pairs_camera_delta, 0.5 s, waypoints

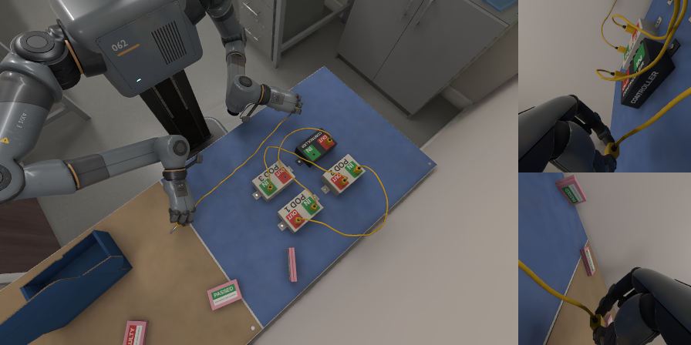R -240 144 716, -36 75 55, 55 65 -53, 2, tips 15 34 123, 25 59 124, 6 45 63, -14 42 56. L 132 -234 854, 53 -12 84, -82 -31 48, 3, tips 15 -32 123, 24 -58 124, 6 -45 64, -14 -42 57. Base. Camera 800, -1 -33 -94

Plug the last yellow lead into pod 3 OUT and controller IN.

R: position x=+46 y=-37 z=-52 rotation rx=+15.9 ry=+5.1 rz=-7.0 grip=-2 thumb thumb_x=+2 thumb_y=+11 thumb_z=-3 index index_x=-1 index_y=-10 index_z=-3 middle middle_x=+0 middle_y=+0 middle_z=+1 ring ring_x=+0 ring_y=+0 ring_z=+0 | L: position x=+5 y=-3 z=-55 rotation rx=-18.2 ry=-7.3 rz=-9.0 grip=-3 thumb thumb_x=+3 thumb_y=-11 thumb_z=-3 index index_x=-1 index_y=+9 index_z=-3 middle middle_x=+0 middle_y=+0 middle_z=+0 ring ring_x=+0 ring_y=+1 ring_z=+1 | base forward=+0 left=+0 turn_left=+0.0
